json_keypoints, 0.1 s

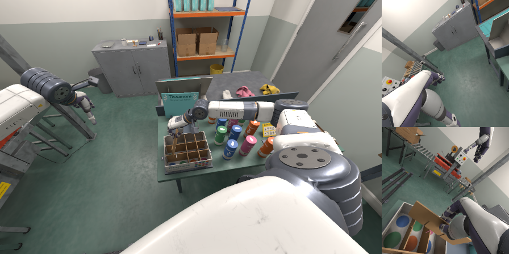R 505 -187 188, 7 10 -99, 58 81 12, 0, tips 15 38 124, 23 52 125, 6 52 125, -10 42 56, -22 42 51. L 692 108 350, 0 0 -100, -100 0 0, 96, tips 15 12 123, 21 -106 124, 4 -106 125, -13 -107 122, -28 -104 102. Base. Camera 115 -41 736, 55 -35 -76, -53 -85 0
{"right": {"points": [496.7, -198.6, 307.5, 499.7, -195.2, 187.2, 511.2, -179.0, 189.6], "thumb": [14.8, 37.9, 124.2], "index": [23.2, 52.3, 125.1], "middle": [5.7, 51.6, 125.2], "ring": [-9.7, 42.1, 56.3], "little": [-21.9, 42.0, 51.1]}, "left": {"points": [691.7, 107.5, 469.7, 633.7, 107.6, 349.7, 749.7, 107.6, 349.6], "thumb": [15.1, 12.0, 123.1], "index": [21.1, -105.6, 124.2], "middle": [4.0, -106.2, 125.3], "ring": [-12.6, -106.9, 121.5], "little": [-28.2, -104.4, 102.2]}, "base": [0.0, 0.0, 0.000]}

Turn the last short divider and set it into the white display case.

{"right": {"points": [488.6, -191.0, 306.0, 490.5, -186.9, 185.7, 499.1, -169.1, 188.1], "thumb": [15.1, 46.0, 121.7], "index": [22.4, 48.6, 123.8], "middle": [5.5, 47.1, 123.1], "ring": [-9.9, 41.8, 56.5], "little": [-21.4, 41.5, 51.2]}, "left": {"points": [691.9, 107.6, 469.8, 633.8, 107.6, 349.8, 749.8, 107.6, 349.7]}, "base": [0.1, 0.2, 0.000]}
